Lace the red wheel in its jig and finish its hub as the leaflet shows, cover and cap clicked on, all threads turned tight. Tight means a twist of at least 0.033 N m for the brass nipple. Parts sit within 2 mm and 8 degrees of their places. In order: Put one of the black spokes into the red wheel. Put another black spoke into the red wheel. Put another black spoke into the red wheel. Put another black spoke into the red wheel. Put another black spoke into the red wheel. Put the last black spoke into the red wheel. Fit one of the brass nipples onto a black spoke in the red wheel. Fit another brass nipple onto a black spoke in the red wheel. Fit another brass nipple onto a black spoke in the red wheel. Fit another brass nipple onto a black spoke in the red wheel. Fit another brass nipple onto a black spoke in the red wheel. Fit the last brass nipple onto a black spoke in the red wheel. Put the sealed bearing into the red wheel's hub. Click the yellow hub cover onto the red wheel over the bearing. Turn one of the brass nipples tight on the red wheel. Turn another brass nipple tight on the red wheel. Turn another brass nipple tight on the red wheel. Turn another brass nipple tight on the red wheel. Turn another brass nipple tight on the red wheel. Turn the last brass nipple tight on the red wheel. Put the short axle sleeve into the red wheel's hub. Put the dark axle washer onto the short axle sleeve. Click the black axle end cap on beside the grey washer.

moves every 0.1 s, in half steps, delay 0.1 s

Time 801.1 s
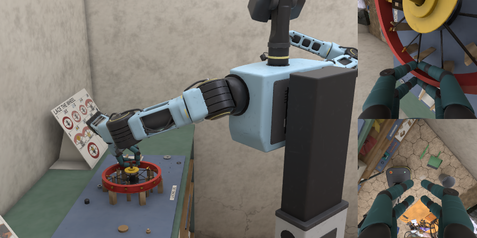C517 R600586639500600500580500561013t519486631i519515631m481515631r481486631e667560619 L454648588552582523418556487000t518508629i519493630m481495629r481505629e460588509

Li500521488m500518489r500482489
Lt500488494i500522487m500519488r500480488
hold
Lt500492496i500515492m500513493r500487493
Lt500498500i500504499m500503499r500497499
Lt500502500i500498500m500498500r500502500
hold
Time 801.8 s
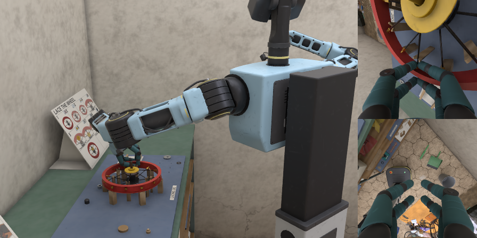C517 R600586639500600500580500561013t519486631i519515631m481515631r481486631e668560619 L454648588550583523416553489000t518508629i519492630m481494629r481505629e460587508

hold
L501500498
L501498498500502504500
L500492496500504514500
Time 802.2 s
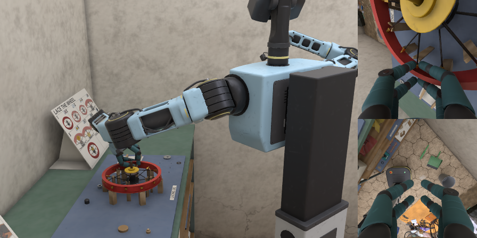C517 R599586639500600500580500561013t519486631i519515631m481515631r481486631e668560619 L454648588550584523416553489003t518510629i519490630m481492629r481507629e460587508

L503488495503510533500t500502500i500499500m500499500r500501500
L510486492507520561500
L517486492507528587500t500501500
L526490493509536607500t500499500
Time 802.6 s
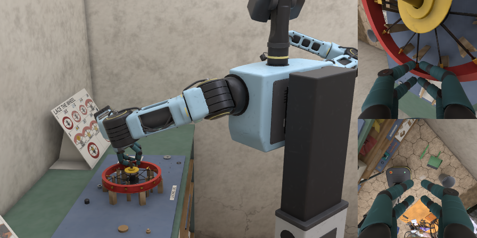C517 R599586640500600500580500561013t519486631i519515631m481515631r481486631e668560619 L454647587530593521405532496006t518511629i519489630m481492629r481508629e458583501

L531496496508538616500t500503501m500498501r500503501
L532504498508540616500t500502502i500498501m500496502r500504502
L527508502506536607500
L520510503503530589500
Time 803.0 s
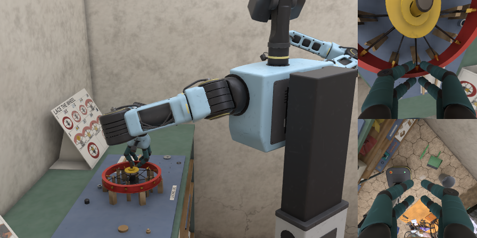C517 R600586639500600500580500561013t519486631i519515631m481515631r481486631e667560619 L457647586471592525408466518009t518513631i519488630m481489630r481511631e458583499

L512510503503520568500
L507510504500512545500r500501500
L503508502500506526500t500499499i500501499m500502499r500498499
L501504503500504514500t500496499i500505498m500506498r500494498
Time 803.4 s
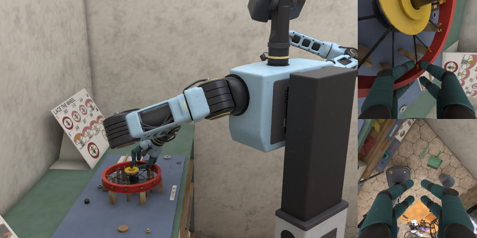C517 R599586640500600500580500561013t519486631i519515631m481515631r481486631e667560619 L459648587443576532428436527009t519513631i519487631m481488631r481512631e459587502

hold
hold
Lr500497499
Li500503500
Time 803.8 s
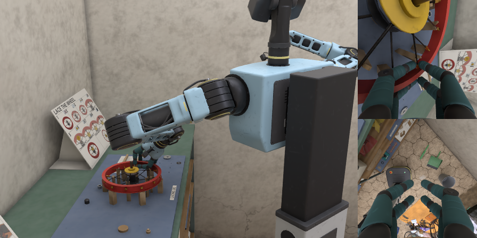C517 R600586639500600500580500561013t519486631i519515631m481515631r481486631e667560619 L459648587439572533433431528003t519509630i519490630m481492630r481507630e460588503

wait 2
Lt500496499i500506498m500506498r500494498
Lt500491496i500514493m500513494r500487494
Lt500485492i500522487m500521488r500479488
hold
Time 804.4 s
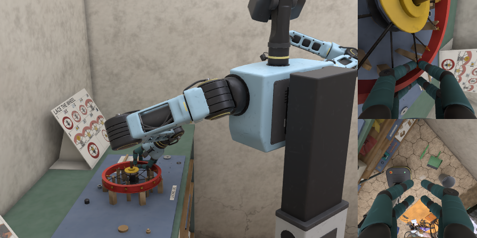C517 R600586639500600500580500561013t519486631i519515631m481515631r481486631e667560619 L459648588439572533433431528000t519508630i519492630m481494629r481506629e460588503

L499500497500498496500i500522488m500521488r500480488
L497498498501494484500t499487494r500480488
L495496497500490469500t499490495i500517491m500516491r500484491
L491494499498486450500t500495498i500510496m500509496r500491496
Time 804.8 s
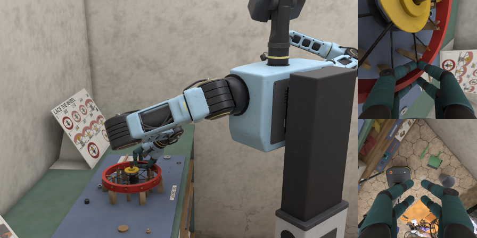C517 R600586640500600500580500561013t519486631i519515631m481515631r481486631e668560619 L459649588441574532431433527000t519507629i519493629m481495629r481505629e459587503

L488494500499480433500i500508497m500507497r500492497
L487494499500478425500t500494498i500510496m500509496r500491496
L487494499501476423500t500491497i500513494m500512494r500488494
L484496499498476423500t500490496i500515492m500515492r500485492
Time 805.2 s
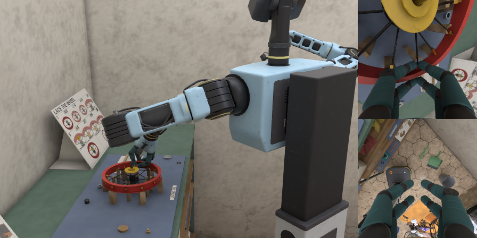C517 R600586640500600500580500561013t519486631i519515631m481515631r481486631e668560619 L458648588466590526410461520000t519508630i519492630m481494630r481506630e458584500

L484498499498474423500t500488494i500517490m500517490r500483490
L484498499496474422500t500487494i500520489m500519489r500481489
L484500499496474422500t500486493i500521488m500521488r500479488
L485502498495476421500
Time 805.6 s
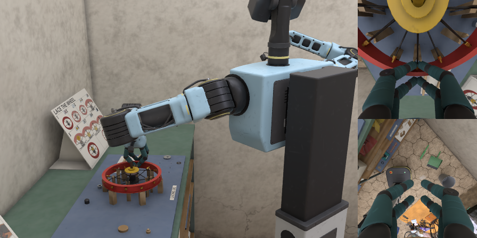C517 R600586640500600500580500561013t519486631i519515631m481515631r481486631e668560619 L456648588506597522400505505000t519508630i519493630m481494629r481505629e458583500

L485504498494476423500
L487506499493476425500
L488508497492478429500
L490508496493482439500
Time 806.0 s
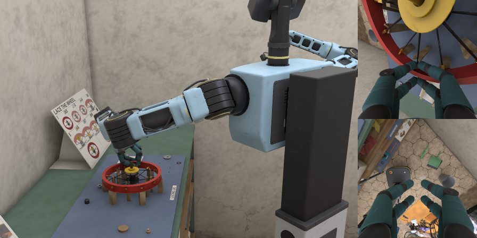C517 R600586639500600500580500561013t519486631i519515631m481515631r481486631e668560619 L454648588550584522416554488000t519507630i519492630m481495629r481505629e460588510

L493506496495486455500
L497504498497492475500t500488494i500523487
L499502497499498494500
L504500498500504514500
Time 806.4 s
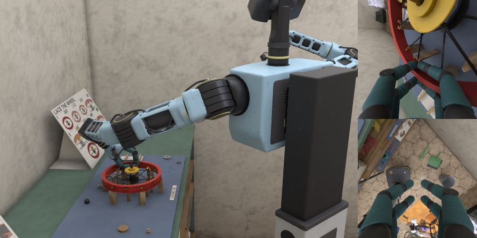C517 R600586640500600500580500561013t519486631i519515631m481515631r481486631e668560619 L453648588568569524433572480000t518507630i519493630m481495629r481505629e463590517

L506498499505508529500
L506496499506512539500
L506494499506512539500
L504496498505508526500
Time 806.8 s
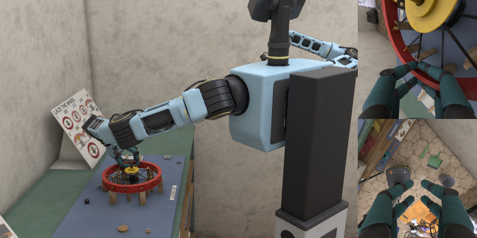C517 R599586639500600500580500561013t519486631i519515631m481515631r481486631e668560619 L454648588559578523424563484000t518507630i519493630m481495629r481505629e461589511

L504498498503504514500
L501500498t500489495i500520489m500518490r500482490
Lt500491496i499517491m500515492r500485492
Lt500489495i499520489m500518490r500482490
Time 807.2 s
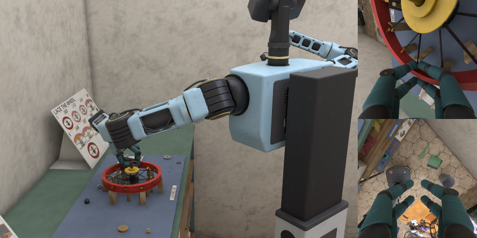C517 R599586640500600500580500561013t519486631i519515631m481515631r481486631e667560619 L454648588550584523416553488000t518507630i519493630m481494629r481505630e460588508

Li499519489
Lt500495498i500509496m500508496r500492496
Lt500501500i500499500m500499500r500501500
Lt500503500i500497500m500497500r500503500
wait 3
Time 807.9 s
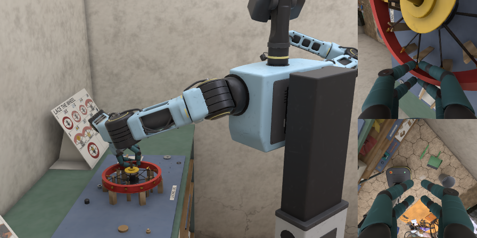C517 R599586640500600500580500561013t519486631i519515631m481515631r481486631e668560619 L454648588550584523416553488004t518510630i519490630m481492630r481508630e460588508

L502494497502504508500
L501488494503506521500t500501500i500498500m500498500r500502500
L506484494504514547500
L514484492506524574500t500501500m500498500r500503500
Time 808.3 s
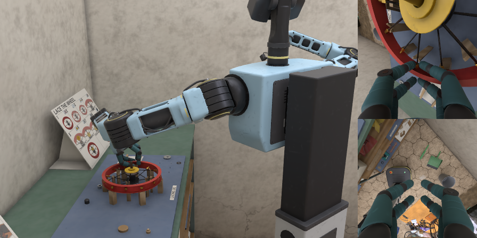C517 R599586640500600500580500561013t519486631i519515631m481515631r481486631e668560619 L454647588544587523412547491006t518511630i519489630m481491629r481509630e459587506

L523488493507532599500t500502501i500499501m500497501r500504501
L529494495508538613500
L532500498507540617500t500499500i500502500m500501500r500498500
L528506501507540615500t500500501i500500501m500499501r500501501
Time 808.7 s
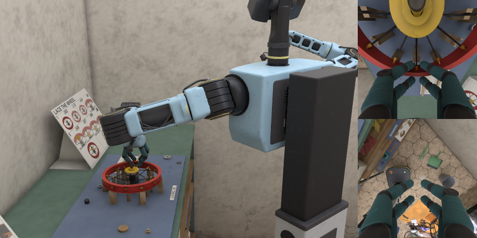C517 R600586639500600500580500561013t519486631i519515631m481515631r481486631e668560619 L456647586493597522401491510009t518513631i519487631m481488630r481512630e458582499

L522510502504534599500e505520526
L517512503503526579500
L508510503503516556500t500501500
L503508502502510534500t500498500i500502500m500502500r500498500
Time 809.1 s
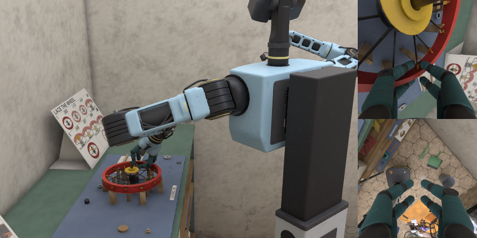C517 R600586640500600500580500561013t519486631i519515631m481515631r481486631e667560619 L459648587447579531425440526009t518512632i519487631m481488631r481512631e458584501

L502504501501504517500t500496498i500505498m500504498r500495498
L500502500500502507500i500506498m500505498
L500502500t500497498r500495498
Lt500498500
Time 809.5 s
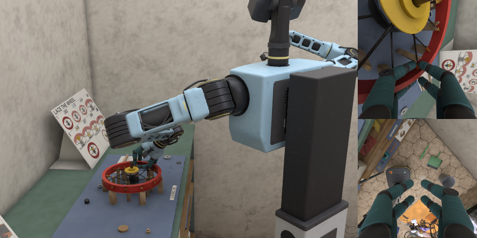C517 R599586640500600500580500561013t519486631i519515631m481515631r481486631e667560619 L459648587440573533433432528002t519509630i519491630m481491629r481509630e459587504

hold
Lr500499500
hold
hold
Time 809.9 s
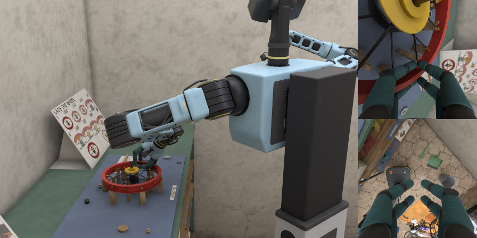C517 R600586639500600500580500561013t519486631i519515631m481515631r481486631e667560619 L459649587440573533433432528002t519509631i519491630m481492629r481507629e459587504

Lt500496498i500506498m500504499r500496499
Lt500492496i500512495m500510496r500490496
Lt500488495i500517492m500515493r500485493
Lt500493497i500511495m500509496r500492496
L501500498499498497500t500494498i500509496m500506497r500494497
L498498499500496486500
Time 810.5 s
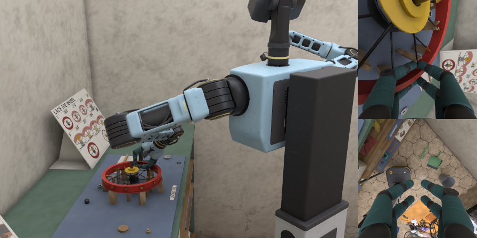C517 R599586640500600500580500561013t519486631i519515631m481515631r481486631e667560619 L459649588440573533433432528000t519508630i519492630m481494629r481505629e459587504

L496496500500490469500
L491494499501484449500
L488494500501480434500
L487492499500478427500t500493497m500507497
